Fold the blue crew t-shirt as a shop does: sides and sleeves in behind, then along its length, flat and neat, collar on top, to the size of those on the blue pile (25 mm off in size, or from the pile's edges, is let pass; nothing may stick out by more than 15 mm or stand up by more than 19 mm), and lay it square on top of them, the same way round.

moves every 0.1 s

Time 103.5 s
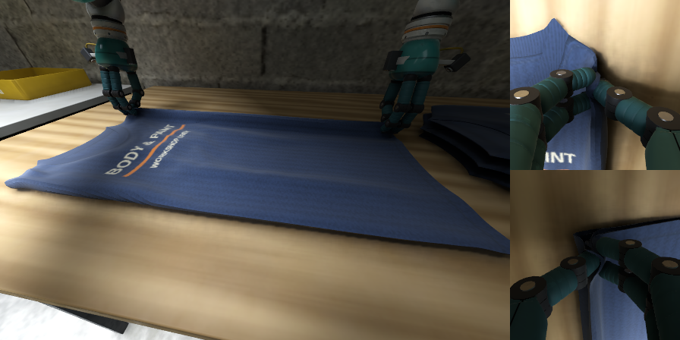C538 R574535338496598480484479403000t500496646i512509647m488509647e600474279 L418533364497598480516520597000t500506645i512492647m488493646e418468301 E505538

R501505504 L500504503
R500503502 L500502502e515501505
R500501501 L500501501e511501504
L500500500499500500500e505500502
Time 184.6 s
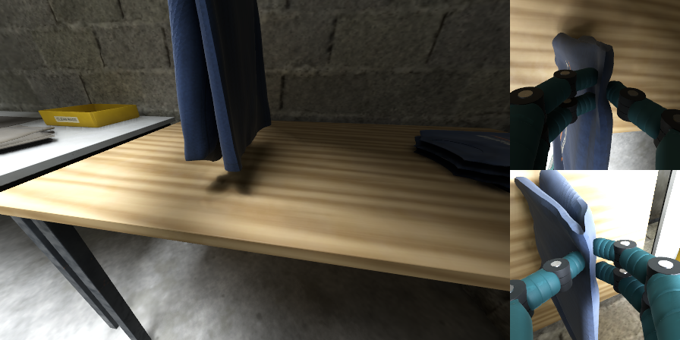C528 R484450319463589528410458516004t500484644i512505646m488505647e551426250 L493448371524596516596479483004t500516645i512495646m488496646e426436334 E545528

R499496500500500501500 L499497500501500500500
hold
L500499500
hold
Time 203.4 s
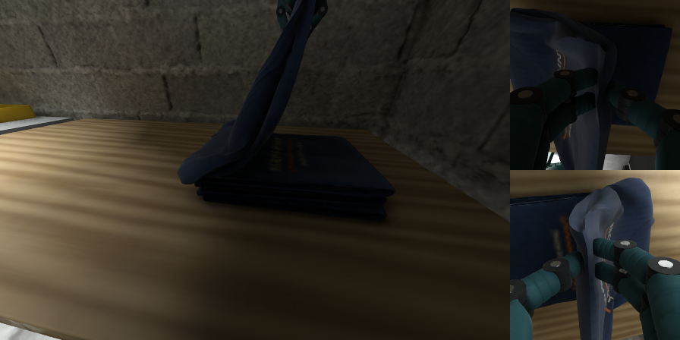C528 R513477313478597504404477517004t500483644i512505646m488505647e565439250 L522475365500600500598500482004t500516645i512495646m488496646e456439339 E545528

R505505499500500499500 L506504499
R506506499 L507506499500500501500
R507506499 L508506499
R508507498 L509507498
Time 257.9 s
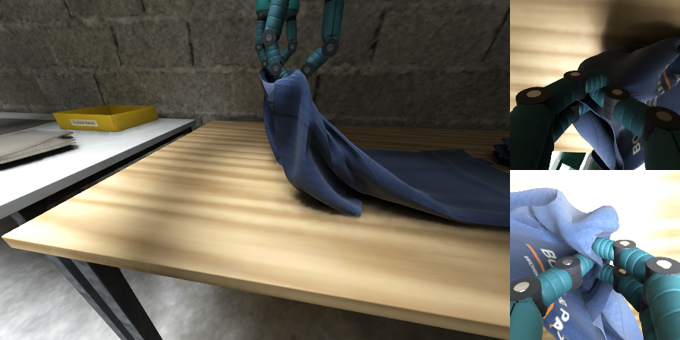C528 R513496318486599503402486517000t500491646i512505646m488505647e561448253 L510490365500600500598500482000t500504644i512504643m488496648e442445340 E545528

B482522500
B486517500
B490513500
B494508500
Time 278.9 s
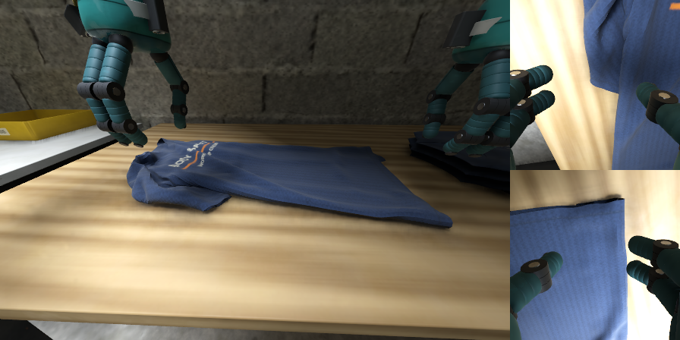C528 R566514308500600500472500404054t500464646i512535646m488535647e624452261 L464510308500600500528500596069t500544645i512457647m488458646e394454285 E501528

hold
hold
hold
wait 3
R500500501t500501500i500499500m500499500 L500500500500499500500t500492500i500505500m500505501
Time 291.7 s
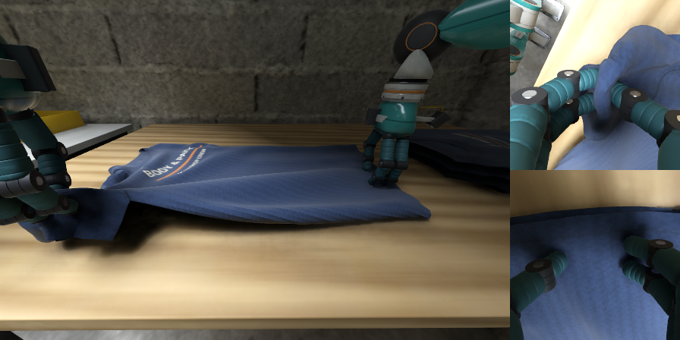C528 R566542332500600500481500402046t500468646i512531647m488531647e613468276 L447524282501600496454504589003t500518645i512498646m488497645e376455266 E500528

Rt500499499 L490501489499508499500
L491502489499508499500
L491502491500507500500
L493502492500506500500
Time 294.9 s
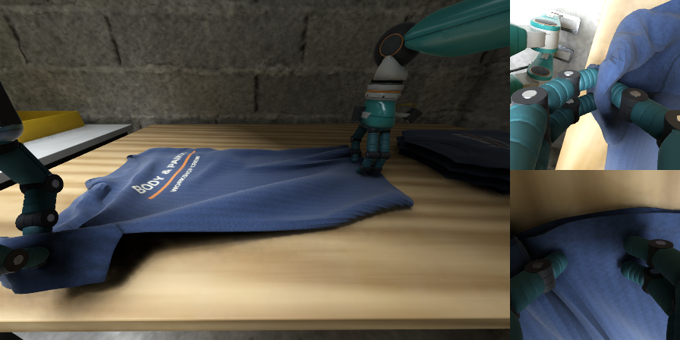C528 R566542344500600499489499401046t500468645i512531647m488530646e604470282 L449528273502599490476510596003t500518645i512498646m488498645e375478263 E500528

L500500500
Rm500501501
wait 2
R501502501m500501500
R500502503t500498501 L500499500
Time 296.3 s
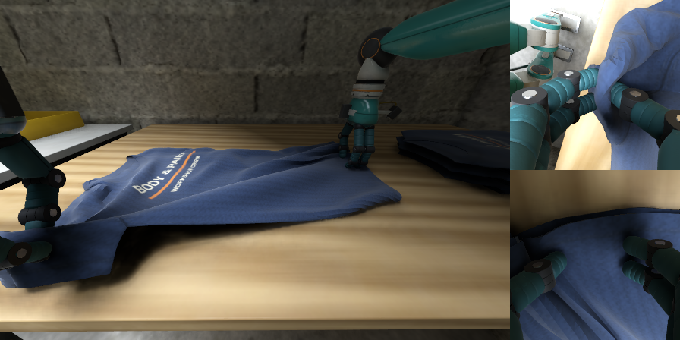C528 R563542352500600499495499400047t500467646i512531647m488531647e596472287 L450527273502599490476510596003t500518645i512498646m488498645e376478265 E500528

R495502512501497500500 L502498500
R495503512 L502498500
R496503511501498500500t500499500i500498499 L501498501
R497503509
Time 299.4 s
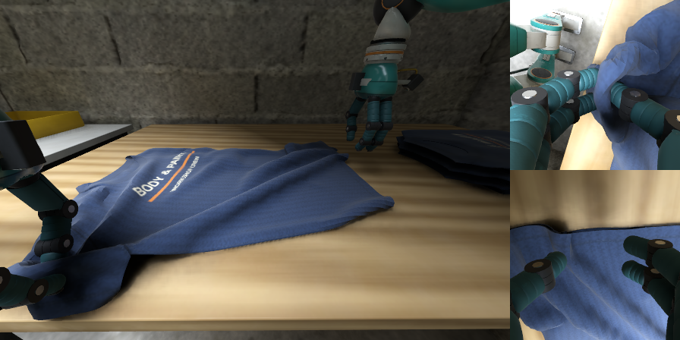C528 R560527342500600501497501400047t500467645i512532647m488531647e604463283 L451535271502599489476511596003t500518645i512498646m488498645e377483264 E500528

R500496476499503500500 L501511497500500499500
R500497479499503500500 L501509497
R500497483 L500507498
R500499488500501500500 L500505499
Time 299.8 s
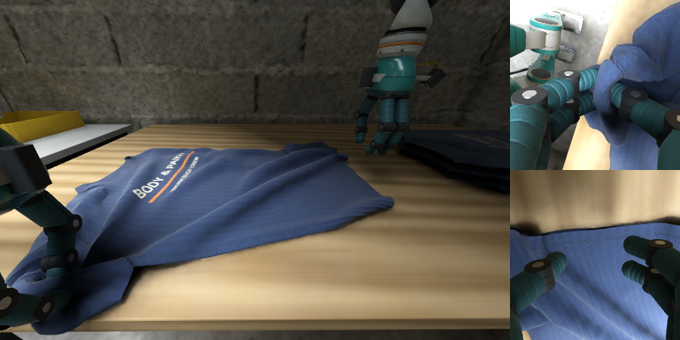C528 R560525333500600500494500400047t500467645i512532647m488531647e609462279 L451539270503599489476512596003t500518645i512498646m488498645e376486262 E500528

R500500492500501500500 L500504499
hold
R500500499
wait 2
Lt500481491i500515492m500512493
L500500500499500500500t500493496i500499497m500497498
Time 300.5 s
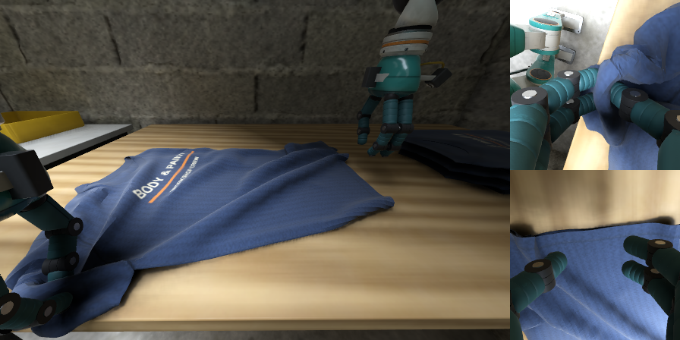C528 R560525332500600500493500400047t500467645i512532647m488531647e611461278 L451540270503599489476512596003t500518644i512498646m488498645e376486262 E500528

L500500499t500507500i500482500m500481501
Lt500512501i500476500m500477501
L501500498t500515502i500475500m500475501
Lt500510502i500485501m500485501
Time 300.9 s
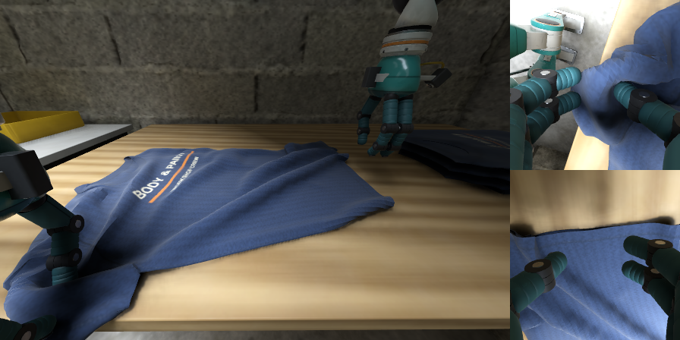C528 R560525332500600500493500400047t500467645i512532647m488531647e611461278 L451540269503599488476513596033t500527645i512477646m488477646e377486262 E500528

L500499499499500500500t500503500i500494500m500494500
L500499499
L501499499t500499500
L501500498
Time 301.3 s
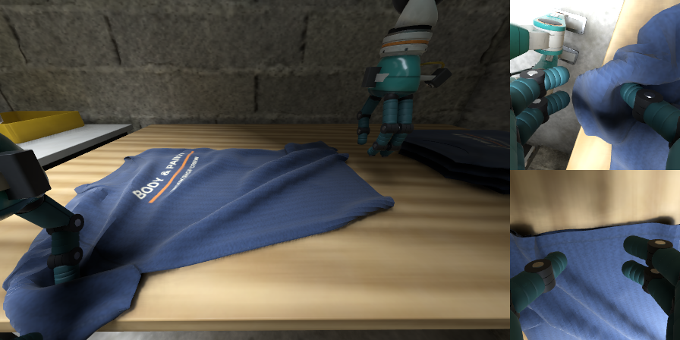C528 R560525332500600500493500400047t500467645i512532647m488531647e611461278 L451539268503599487476513596042t500530645i512471646m488471646e377486262 E500528

hold
hold
hold
L500496500
L500493500
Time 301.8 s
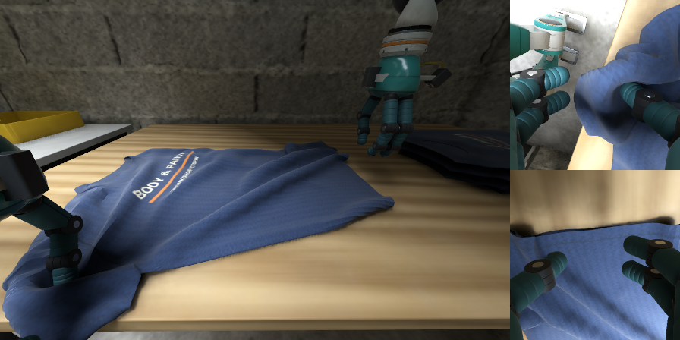C528 R560525332500600500493500400047t500467645i512532647m488531647e611461278 L452539268503599487476513596042t500530646i512471646m488471646e377486262 E500528

L500487501
L499483502e501499502
Re500496500 L499479503e503511500
L498478503e504513500
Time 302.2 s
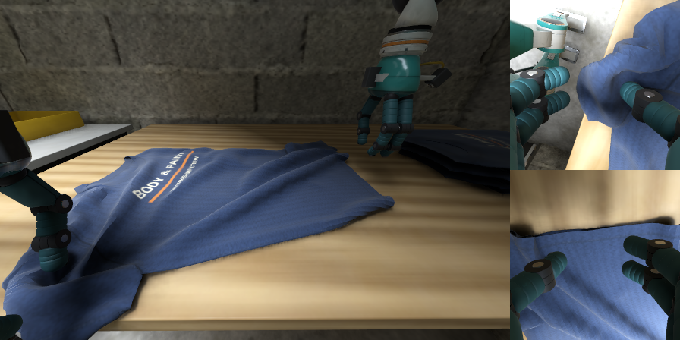C528 R560525332500600500493500400047t500467645i512532647m488531647e611461278 L451533269503599487476513596042t500530646i512471646m488471646e377486263 E500528

L495477506501502500500
L492477509502503500500e494479502
L487477513503504501500e489468498
L482478517503504501500e488470493
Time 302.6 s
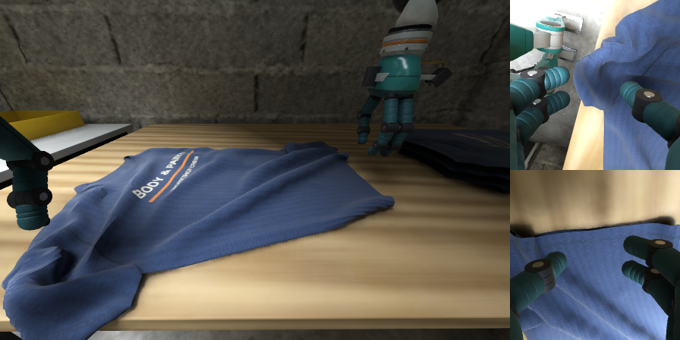C528 R560525332500600500493500400047t500467645i512532647m488531647e611460278 L448523272503599489479511597042t500530646i512471646m488471646e375480263 E500528

L479480519503504500500
L477484520503504500500
L477487521504504501500
L478491521503504501500
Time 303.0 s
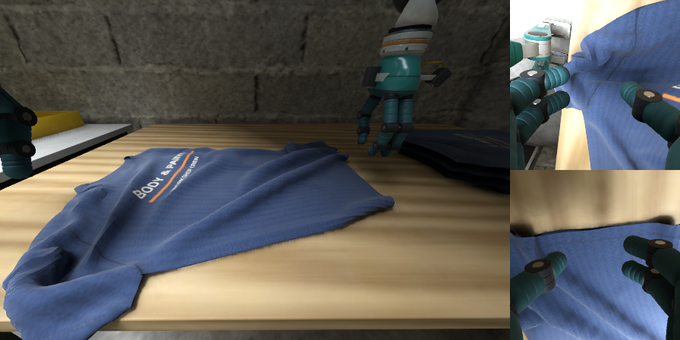C528 R560525332500600500493500400047t500467645i512532647m488531647e611460278 L438514281501600495486505599042t500530646i512471646m488471646e370471257 E500528

L478494521502505500500
L478494521502505500500
L479495521502504500500
L480496520502504501500
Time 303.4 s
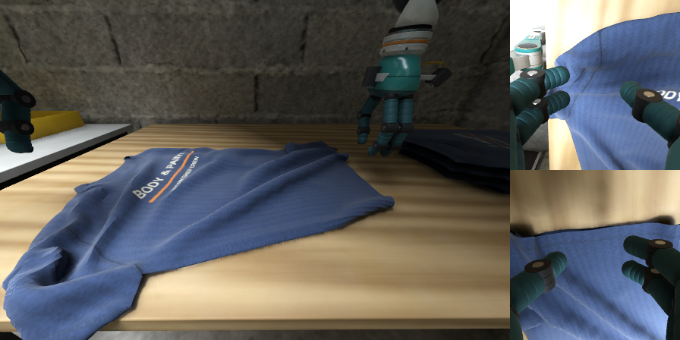C528 R560525332500600500493500400047t500467645i512532647m488531647e611460278 L430511289501600497493503600042t500530646i512471646m488471646e367467252 E500528

L482498518502504501500
L483498517502503500500
L485499515502503500500
L488500511
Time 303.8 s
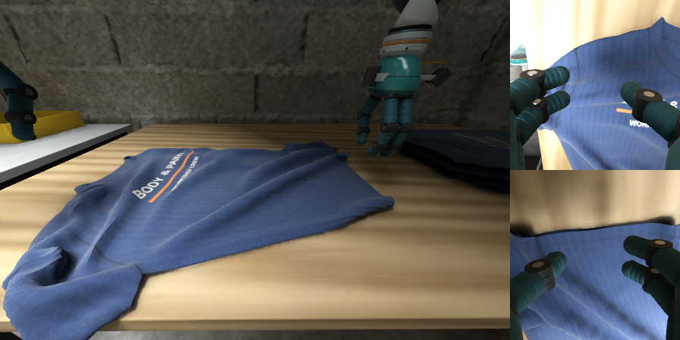C528 R560525332500600500493500400047t500467645i512532647m488531647e611460278 L422510298500600499499501600042t500530646i512471646m488471646e366465250 E500528

L492500508501501500500
L495500505501501500500
hold
L499500501
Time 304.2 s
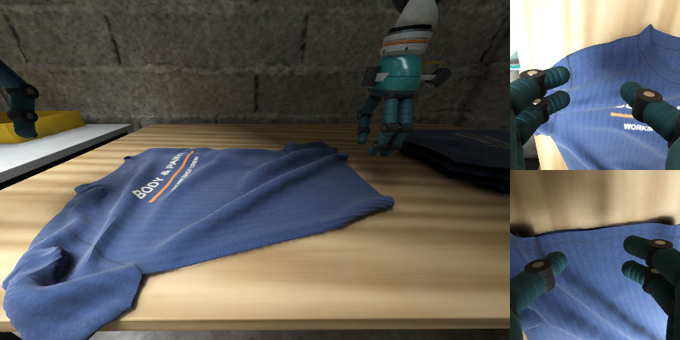C528 R560525332500600500493500400047t500467645i512532647m488531647e611460278 L419510300500600500500500600042t500530646i512471646m488471646e366465250 E500528

hold
hold
Ri500499500 L502501501
R499501499t500504499i500496499m500497499 L503501503
R498502498t500503500i500497500m500498500 L505502507
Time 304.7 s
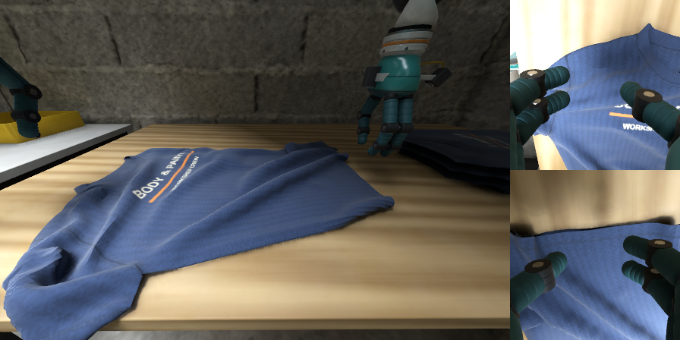C528 R560525332500600500493500400045t500468645i512531647m488531647e611460278 L420510301500600500500500600042t500530646i512471646m488471646e366466251 E500528

R497502497500499500500t500505499i500496499m500496499 L507503510
R497503497t500499500i500499500m500501500 L510505513
R497503497500499500500t500499500m500500501 L511506516500500501500
R496504496500499500500t500499501i500501500m500501501 L513508518
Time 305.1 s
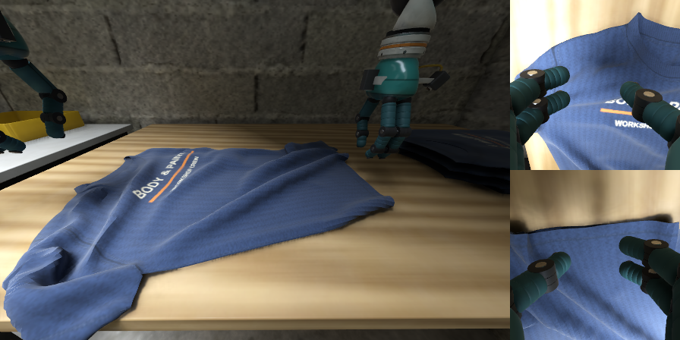C528 R558526331500600500494500400041t500470645i512528646m488529646e610461278 L423512307500600500500500600042t500530646i512471646m488471646e370470257 E500528

R496505495500499500500 L514509519e513506520
R496506495500498500500 L515510520e513501519
R496507495 L516510522e515504520
R495507496500499500500 L517512522
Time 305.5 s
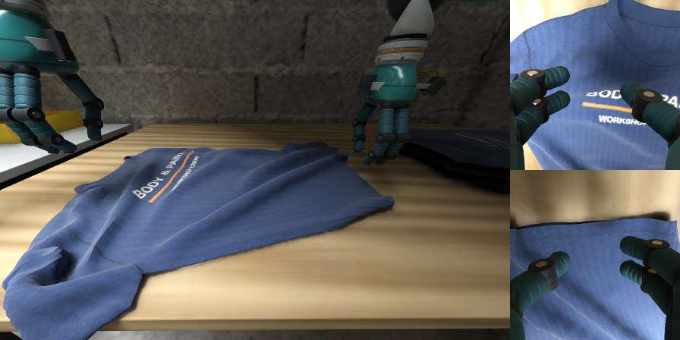C528 R556529329500600500496501400041t500470646i512529646m488529647e610462278 L430516316500600500500500600042t500530646i512471646m488471646e376472266 E500528

R495509496499498500500 L518514522
R496508496 L519513523
R496509496500498501500 L519514523
R496509497 L520515524
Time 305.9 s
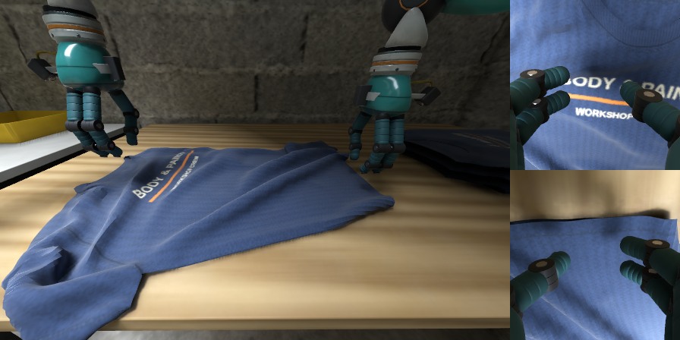C528 R555532327500600500498500400041t500470646i512529646m488529647e610464278 L437521324500600500500500600042t500530646i512471646m488471646e385477275 E500528

R497509498500499500500 L521515525
R498510498 L521515524501501501500
R498510498 L519515521
R498510498 L514516516
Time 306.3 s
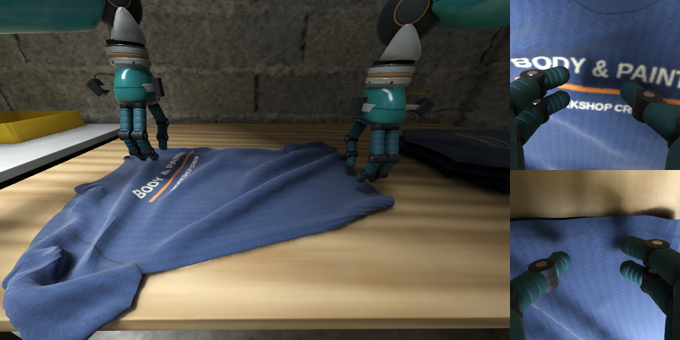C528 R553537326500600500500500400041t500470646i512529646m488529647e609466279 L447529336500600500500500600042t500530646i512471646m488471646e396481283 E500528

R498509498 L510517511
R498509498 L506517506
R499509499 L503517503
R500507500 L501516501
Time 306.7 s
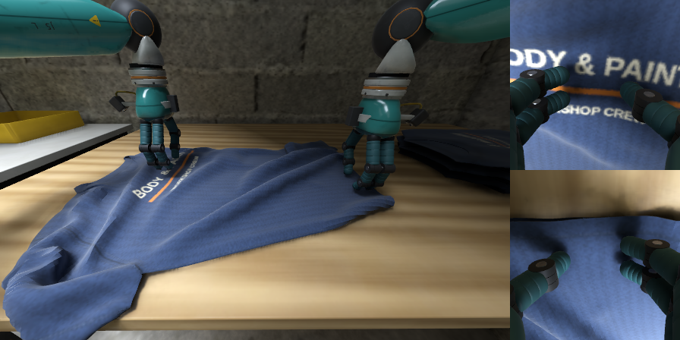C528 R553540325500600500500500400041t500470646i512529646m488529647e609468279 L450535339500600500500500600042t500530646i512471646m488471646e400484284 E500528

R500506500 L501514501
R499504500 L500511500
R499503500 L500507500
L500504501
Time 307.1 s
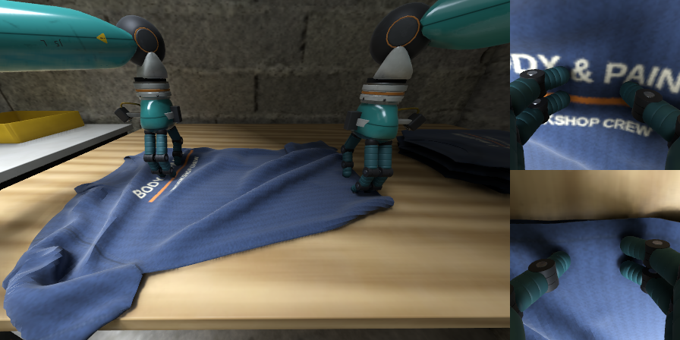C528 R552542325500600500500500400041t500471646i512529646m488529647e609469279 L450540340500600501500499600042t500530646i512471646m488471646e401486284 E500528

L499504502
L498503505
L496503507
Rt500499500m500499500 L495503509m500501501
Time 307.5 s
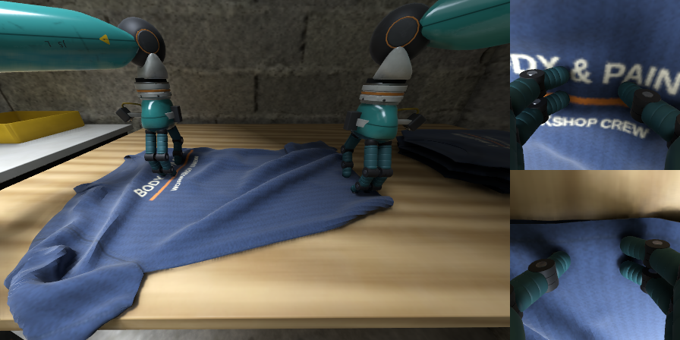C528 R552542326500600500500500400041t500470646i512529646m488529647e609469279 L450540342500600501500499600040t500528645i512471646m488471646e402486285 E500528

L493503511
Ri500500501 L493503513t500503501
L492504515
R500502500 L492504516m500502500
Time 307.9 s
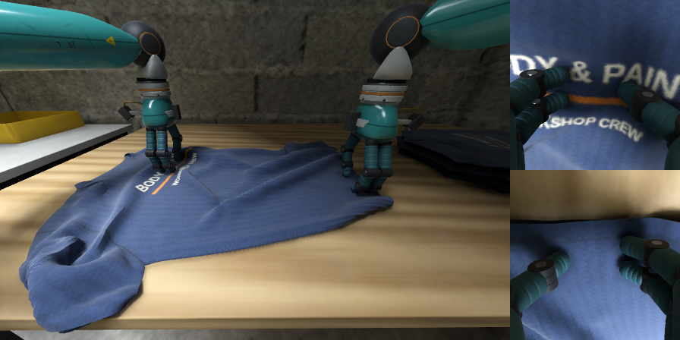C528 R552542325500600500500500400041t500470646i512528647m488529647e609469279 L447540347500600500501500600041t500528645i512471646m488470647e404485286 E500528

L491504516t500504501
L491504517m500503500
L490504517
Ri500502501 L491504516t500504501
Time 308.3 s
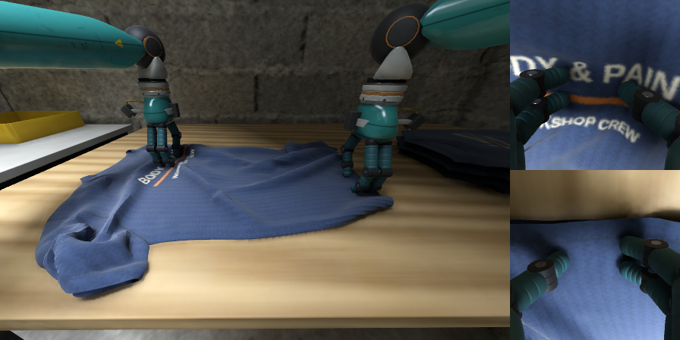C528 R552542325500600500500500400041t500470646i512528647m488528647e609469279 L444540354501600500501500600040t500529645i512471646m488471647e408483289 E500528

Ri500502501 L491503516t500504501
Ri500502500m500501500 L491503516t500505501
L492504515
Rt500501500 L493503514
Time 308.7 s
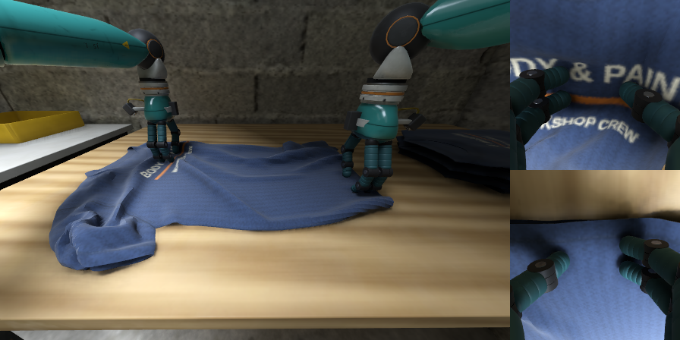C528 R552542325500600500500500400042t500470646i512528647m488529647e609469279 L441540360501600500501500600041t500530645i512471646m488472647e413481291 E500528

L493503513
L494503511
L495503508
L496503506
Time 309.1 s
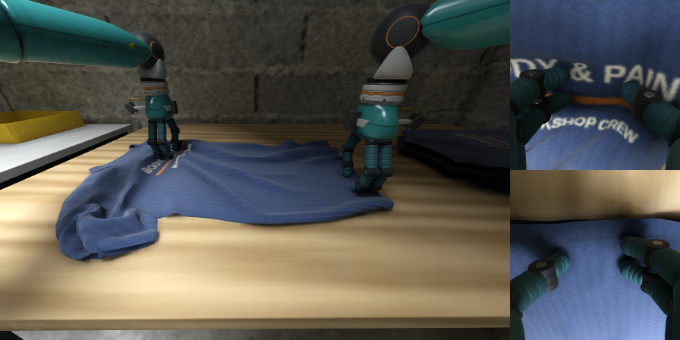C528 R552542325500600500500500400041t500470646i512529646m488529646e609469279 L439540364501600500500500600042t500530645i512471646m488472647e417480293 E500528

L497503504
Lm500500499
hold
L499503501
hold
Lt500503501m500500501
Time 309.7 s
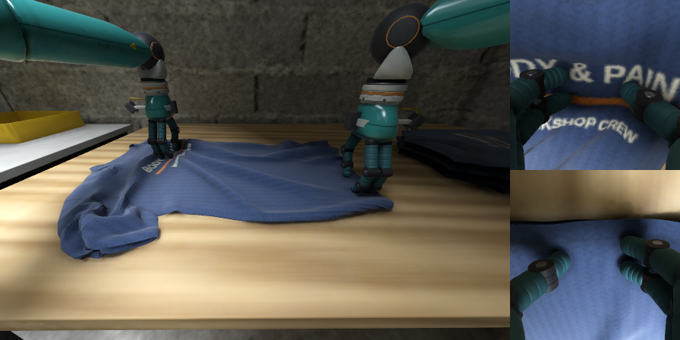C528 R552542325500600500500500400041t500470645i512529646m488529646e609469279 L438540365501600500501500600042t500530646i512471646m488472647e418479294 E500528

hold
Rt500500499
Rm500499500 Lt500508500i500496500m500495500
L499500500t500513500i500491500m500489500
L499497500t500515500m500487500
Rt500499501 L499490499t500512500m500488500
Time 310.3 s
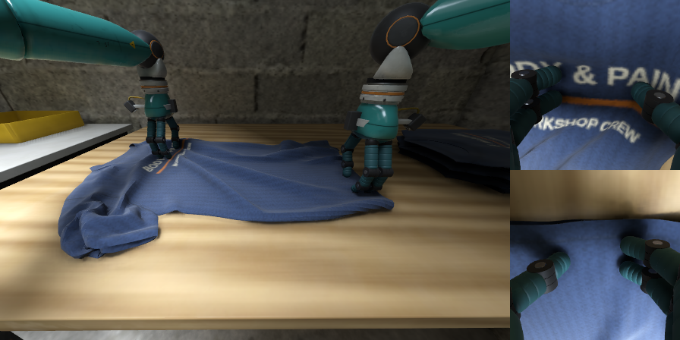C528 R552542325500600500500500400041t500470645i512529646m488529646e609469279 L438539365500600500500500600062t500542646i512464646m488462647e418479293 E500528

L500483498m500496500
L500480497500499500500t500500499m500501500
L500481494t500495500m500503500
Ri500501501 L499480490500498500500t500493500m500503500
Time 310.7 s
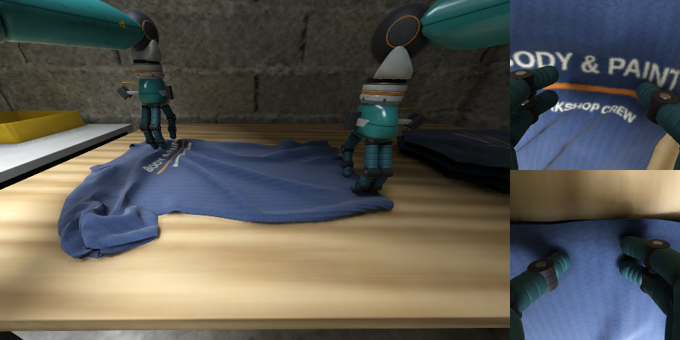C528 R552542325500600500500500400042t500470645i512529646m488529646e609469279 L438531363500600500499500600064t500543645i512462646m488461647e414476293 E500528

L498480484500496500500
Rm500500501 L497481477499495500500
L496482471499495500500
L495484466499495499500
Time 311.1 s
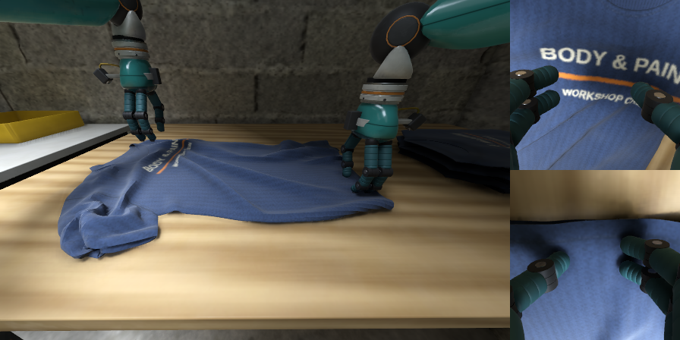C528 R552542325500600500500500400042t500470645i512529647m488529647e609469279 L436522352500600501492499600060t500539646i512462646m488462647e403474288 E500528

L494486463499495499500
L495491462499495500500
L496496464499494500500
Rt500500501 L496499465499493499500
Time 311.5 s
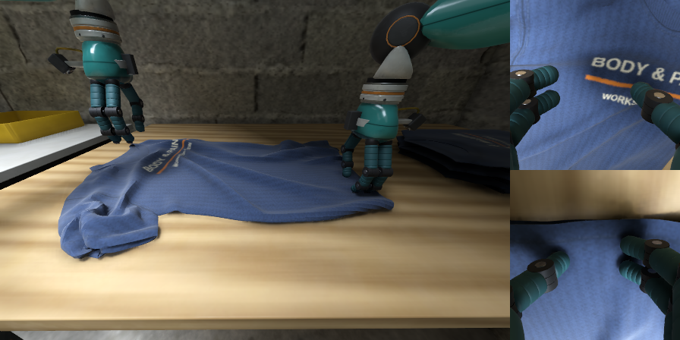C528 R552542325500600500500500400042t500470645i512529647m488528647e609469279 L434519338499600501485499599060t500539646i512462646m488462647e390474280 E500528

L496500466499493499500e479505480
Ri500501500m500500499 L496500466499493499500
L497501467499492500500
Rt500500499 L497500468499492500500
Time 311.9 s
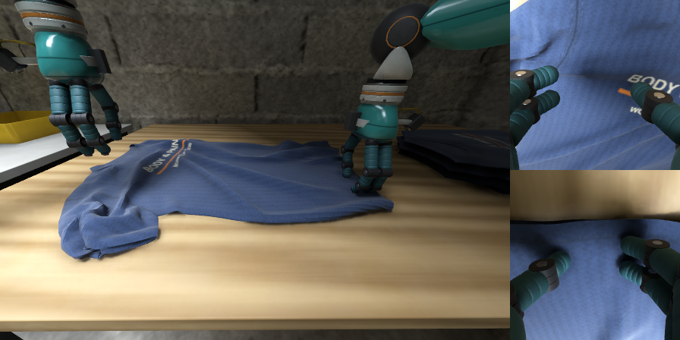C528 R552542325500600500500500400041t500470646i512529647m488528646e609469279 L432519321500600501472499596060t500539646i512462646m488462647e381475271 E500528

Rm500501500 L497500470499493499500
L497500472499494499500
L498500473499494500500
L498500476499495500500
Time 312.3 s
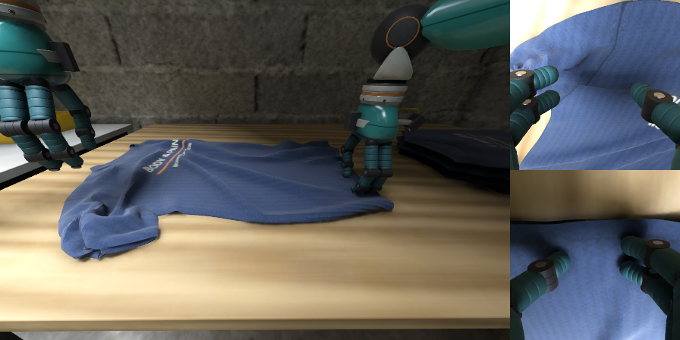C528 R552542325500600500500500400042t500470645i512529647m488529646e609469279 L431519309500600501463499593060t500539646i512462646m488462647e374474264 E500528

L499500479499496500500
L499500482499496500500
L499500486499497500500
L499501491500498500500
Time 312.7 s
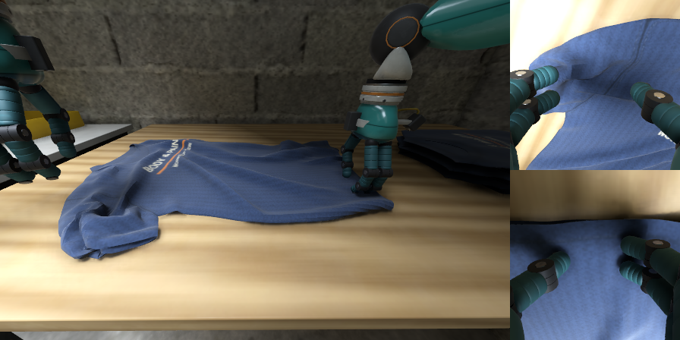C528 R552542325500600500500500400042t500470645i512529647m488529646e609469279 L431519301500600500459500591060t500539646i512462646m488462647e371472259 E500528

Rm500500501 L499500495
Rt500500501 L500500497500499500500
Ri500500501
hold
hold
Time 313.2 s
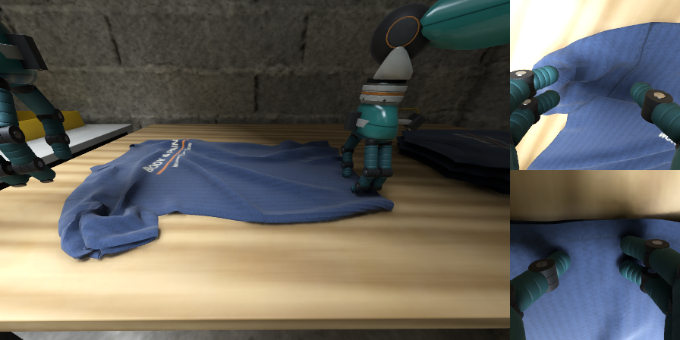C528 R552542325500600500500500400041t500470646i512529647m488529647e609469279 L430519300500600501458499591060t500539646i512462646m488462647e370472258 E500528

L500500500499501500500t500501500i500499500m500499500
Rt500499500m500501500 L501500500499502500500
Ri500500499 L502501500500503499500
L502501500500505500500
